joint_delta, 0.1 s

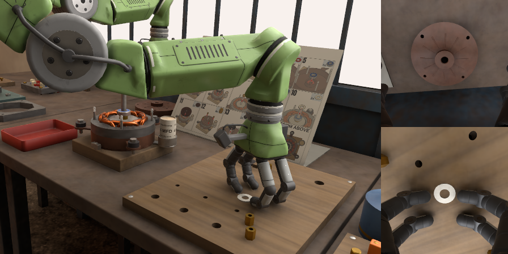R joints 15 -11 48 60 40 -118 -59, 471 -302 -3, 0 -1 -100, 11 99 -1, 32, tips 19 -24 131, 18 23 130, -18 24 130, -18 -24 130. L joints 15 34 22 43 138 122 45, 622 340 81, 0 0 -100, -20 98 0, 126, tips 19 90 137, 18 -90 137, -18 -90 136, -18 90 136. Torso joints 723. Base. Camera 40 -710 307, 54 78 -30, 83 -55 6

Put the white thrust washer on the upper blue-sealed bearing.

R500500498499499502499484t500509500i500491501m500491501r500509501 L500501499499500500500499t499500499i500500500m500500500r500500500 B500500500
